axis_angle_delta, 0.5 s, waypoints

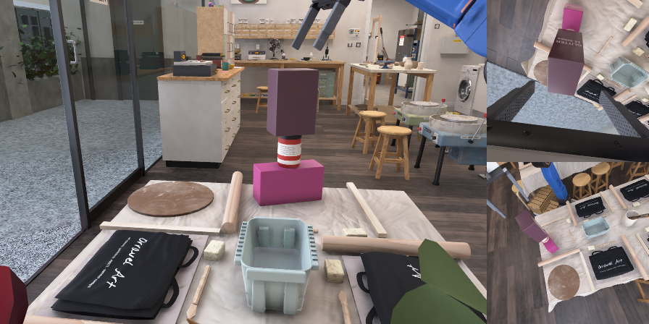R 479 -668 455, 44 -19 -88, 40 92 0, 128. Camera 1270 25 455, -60 -73 -31, -77 63 1

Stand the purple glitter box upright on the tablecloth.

position: -1.7 -1.3 -2.7; rotation: -0.29 -0.53 -0.80 1.9
